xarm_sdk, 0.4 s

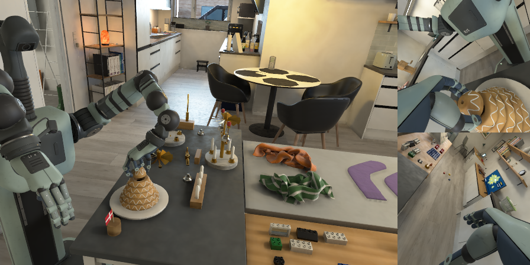R 532 -179 245, 0 0 -100, 100 0 0, 81, tips 13 -10 103, 18 89 104, 3 90 105, -11 90 102. L 428 148 123, -1 0 -100, 48 88 0, 41, tips 12 -12 104, 20 -66 105, 5 -65 105, -8 -36 47. Base. Camera 990 -383 616, -49 77 -41, 83 56 6
right.set_servo_cartesian([531.8, -178.8, 245.5, -179.9, 0.0, 90.0])
right.set_gripper_position(850)
right.move_thumb(12.5, -10.3, 103.3)
right.move_index(17.8, 89.0, 104.3)
right.move_middle(3.3, 89.6, 105.3)
right.move_ring(-10.6, 89.9, 102.2)
left.set_servo_cartesian([427.6, 147.8, 122.7, -179.8, -0.6, 151.1])
left.set_gripper_position(436)
left.move_thumb(12.2, -11.7, 104.5)
left.move_index(19.9, -66.1, 105.4)
left.move_middle(5.0, -65.3, 104.9)
left.move_ring(-8.3, -35.7, 46.7)
base.move(0.0, 0.0, 0.0)

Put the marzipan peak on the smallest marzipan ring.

right.set_servo_cartesian([532.1, -178.4, 245.2, -179.9, 0.0, 90.0])
left.set_servo_cartesian([428.6, 148.2, 111.1, -179.7, -0.6, 151.1])
left.set_gripper_position(278)
left.move_thumb(13.6, -23.7, 103.4)
left.move_index(19.7, -59.6, 104.0)
left.move_middle(5.0, -60.5, 103.9)
left.move_ring(-8.2, -35.8, 46.6)
